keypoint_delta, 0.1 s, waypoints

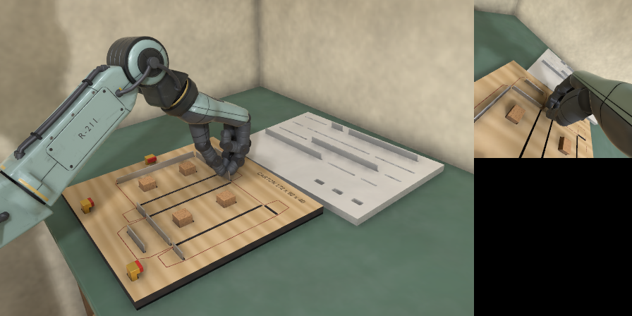R -45 406 707, 8 100 -3, 81 -5 58, 0, tips 19 48 148, 30 65 149, 9 63 149, -14 52 67. Base. Camera 447, -3 48 87, 100 5 0

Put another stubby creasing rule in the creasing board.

R503504495489500507497499512t500508497i500497499m500496498r500500500 B500500500
